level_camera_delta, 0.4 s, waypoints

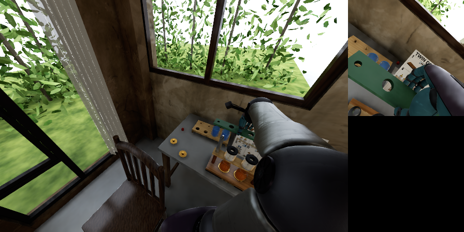R 350 436 440, -1 100 0, 55 0 83, 46, tips 16 17 124, 20 78 125, 4 78 125, -12 77 122, -27 73 109. Base. Camera 1529, 0 62 79, 100 0 0

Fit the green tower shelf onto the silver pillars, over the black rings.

R538494460500500500485t501535489i500479495m500488497r500495499l500500500 B501499500
